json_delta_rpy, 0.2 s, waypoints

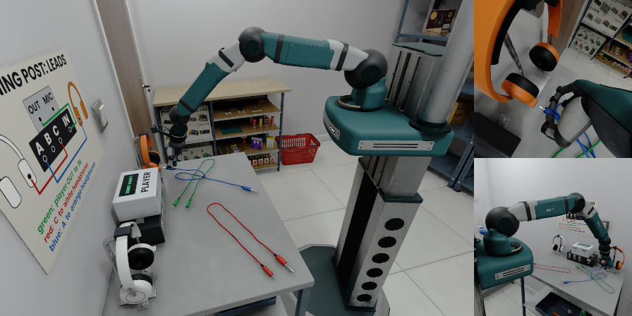R 730 -3 51, 10 58 -81, 27 -80 -54, 0, tips 20 35 106, 24 55 107, 6 45 63. Base. Camera 362 788 594, 10 -85 -51, -99 -9 -4

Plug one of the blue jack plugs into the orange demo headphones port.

{"arm": {"position": {"x": 0.1, "y": -0.1, "z": -1.2}, "rotation": {"roll": 0.1, "pitch": 6.8, "yaw": 1.9}, "thumb": {"thumb_x": 2.3, "thumb_y": 12.2, "thumb_z": -6.8}, "index": {"index_x": -2.9, "index_y": -10.2, "index_z": -6.5}, "middle": {"middle_x": 0.0, "middle_y": -0.5, "middle_z": 0.7}}}
